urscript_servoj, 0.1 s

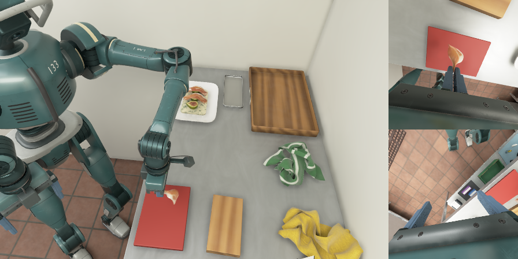R joints 105 53 -88 121 -75 97 -111, 369 -194 243, 0 0 -100, 0 100 0, 110. L joints 95 24 -100 87 -86 82 97, 498 83 127, 1 0 -100, 57 -82 1, 4. Torso joints 438. Base. Camera 867 -231 902, -43 54 -73, 76 64 3
servoj([1.8343, 0.9246, -1.5302, 2.1115, -1.3029, 1.7015, -1.9333]) # right
rq_move(0) # right
servoj([1.6496, 0.4201, -1.7382, 1.5173, -1.4952, 1.4336, 1.6888]) # left
rq_move(245) # left
set_torso([0.438])
set_base([0.000, 0.000, 0.0000])

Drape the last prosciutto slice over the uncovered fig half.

servoj([1.6586, 0.5955, -1.7499, 1.6912, -1.5159, 1.4293, 1.6834]) # left
rq_move(239) # left
